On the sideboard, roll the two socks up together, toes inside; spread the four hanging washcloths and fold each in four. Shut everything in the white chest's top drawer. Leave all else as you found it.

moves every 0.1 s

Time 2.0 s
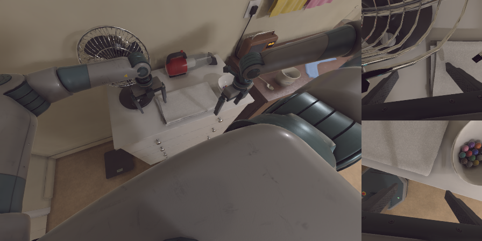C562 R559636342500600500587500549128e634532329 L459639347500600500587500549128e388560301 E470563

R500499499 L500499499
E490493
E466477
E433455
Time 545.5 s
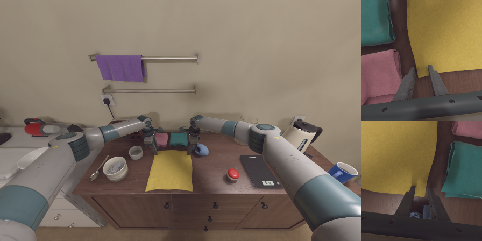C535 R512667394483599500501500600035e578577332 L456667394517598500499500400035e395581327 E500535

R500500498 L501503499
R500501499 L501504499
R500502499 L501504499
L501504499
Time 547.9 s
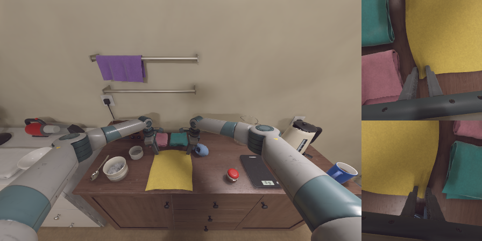C535 R511668394482598500501500600018e578578333 L457668395517599499499499400018e397582328 E500535

hold
R500501500500500500497 L500504500501500500497
hold
R501501499501500500497 L500504499500500500497
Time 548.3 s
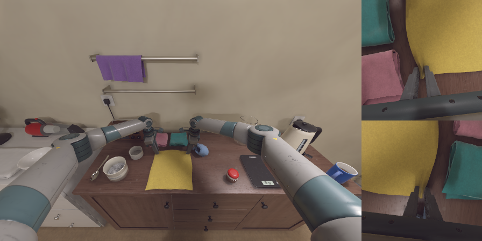C535 R511668394483598500501500600013e577578333 L457668395517599499499499400013e397582328 E500535

L500503499
R501501499500500500497 L500504499501500500497
hold
R500502500500500500497 L500503499501500500497
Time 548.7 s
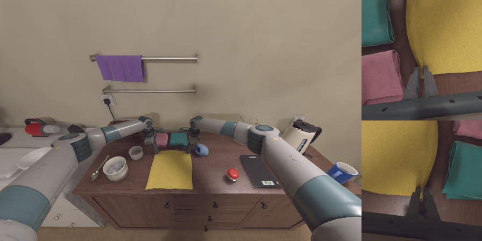C535 R511668394482598500501500600005e578578333 L457668395517599500499500400007e397582327 E500535

hold
R500501499 L500504499
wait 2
R501501499500500500496
R501501499500500500497
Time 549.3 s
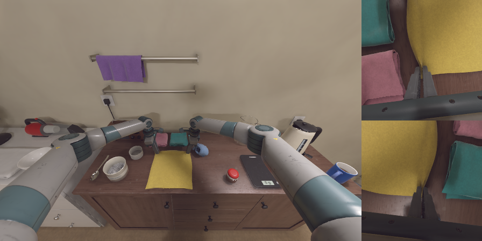C535 R511668394483598500501500600004e577578333 L457668395517599500499500400007e397582327 E500535

hold
R500501499500500500508
hold
R500501499500500500508
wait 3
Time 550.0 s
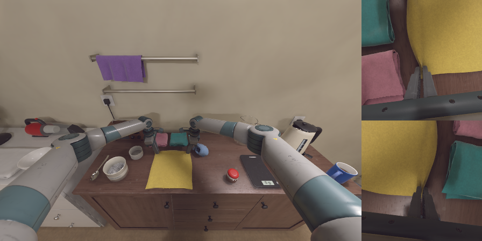C535 R511668394483598500501500600005e577578333 L457668395517599500499500400007e397582327 E500535

R500501499500500500506 L500504499500500500497
hold
hold
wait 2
R500497496501500501500 L500500496501500499506
